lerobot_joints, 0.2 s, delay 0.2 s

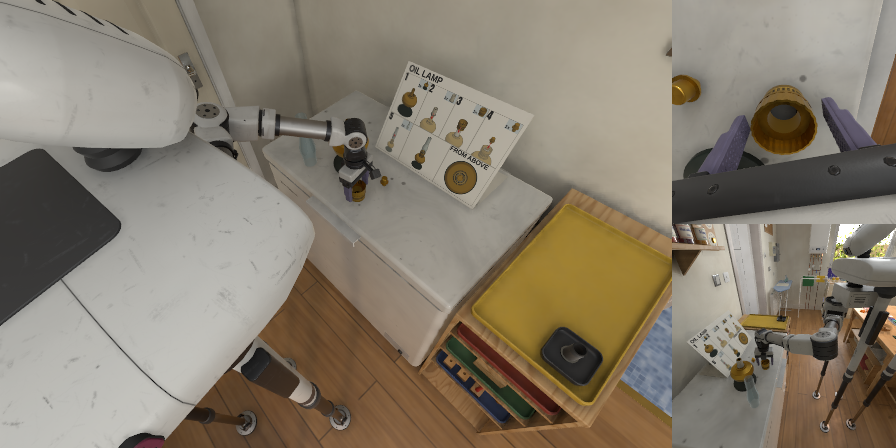R joints -68 98 105 117 89 73 -138, 663 92 35, 0 0 -100, -100 -2 0, 78. Torso joints 688. Base. Camera 131 -335 818, 40 42 -82, 62 -78 -9
{"j1.pos": -68.4, "j2.pos": 98.5, "j3.pos": 104.7, "j4.pos": 116.9, "j5.pos": 88.9, "j6.pos": 73.3, "j7.pos": -138.1, "grip.pos": 71, "t1.pos": 687.9, "forward.pos": 0.0, "left.pos": 0.0, "turn_left.pos": 0.0}

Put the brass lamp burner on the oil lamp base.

{"j1.pos": -68.4, "j2.pos": 98.5, "j3.pos": 104.7, "j4.pos": 116.8, "j5.pos": 88.9, "j6.pos": 73.3, "j7.pos": -138.1, "grip.pos": 43, "t1.pos": 687.9, "forward.pos": 0.0, "left.pos": 0.0, "turn_left.pos": 0.0}
